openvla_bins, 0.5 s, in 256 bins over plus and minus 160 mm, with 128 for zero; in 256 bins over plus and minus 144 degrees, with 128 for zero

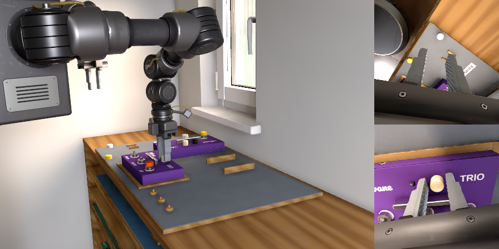R -73 102 1247, 4 98 20, 51 16 -85, 28. L -368 -152 1549, 4 98 21, 69 -17 71, 30. Base. Camera 420, -4 -98 -21

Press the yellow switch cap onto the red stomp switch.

131 76 111 128 128 128 65 144 168 101 129 144 131 98 128 128 128
